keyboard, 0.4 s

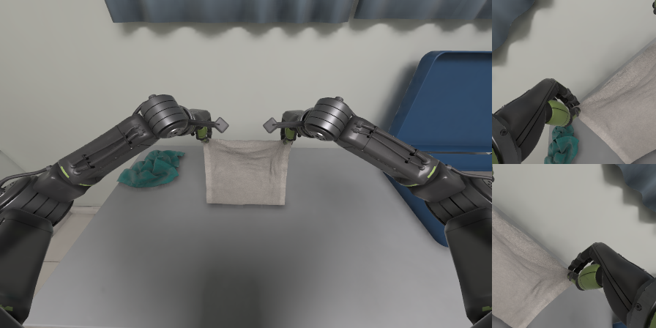R 124 319 464, -2 95 31, -11 -31 94, 1, tips 15 43 123, 20 59 127, 4 57 125, -13 50 122, -28 53 109. L -124 318 467, -1 95 30, -14 30 -94, 0, tips 16 -45 122, 20 -58 126, 4 -56 125, -12 -51 122, -27 -53 109. Base. Head 0 42. Camera 1342, 0 67 74, 100 0 0

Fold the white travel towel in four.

R> r62 w20 i8 x1 L> r62 w20 i8
